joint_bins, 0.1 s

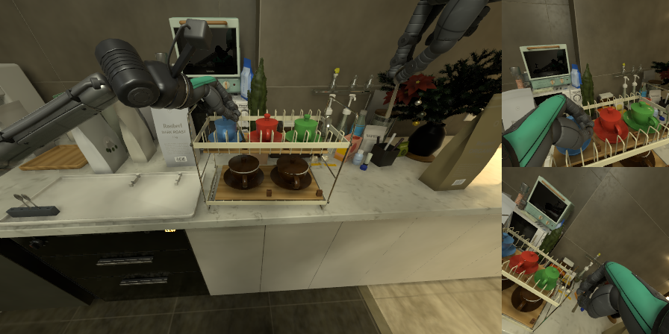R joints 138 71 -82 124 81 -87 52, 435 -234 443, 37 0 -93, 93 -1 37, 0, tips 16 38 124, 24 50 126, 6 51 125, -10 43 55, -22 42 50. L joints 86 49 -58 118 53 -63 80, 543 44 335, 31 -57 -76, -94 -7 -33, 0, tips 16 -40 124, 24 -51 126, 7 -53 125, -10 -43 56, -22 -42 51. Torso joints 262. Base. Head 0 30. Camera 137 0 472, 81 0 -58, 0 -100 0

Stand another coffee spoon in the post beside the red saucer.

128 128 128 128 128 128 128 0 128 128 128 128 128 128 128 128 128 128 128 128 128 128 128 130 129 125 128 128 130 129 0 128 128 128 128 128 128 128 128 128 128 128 128 128 128 128 128 128 128 128 128 128
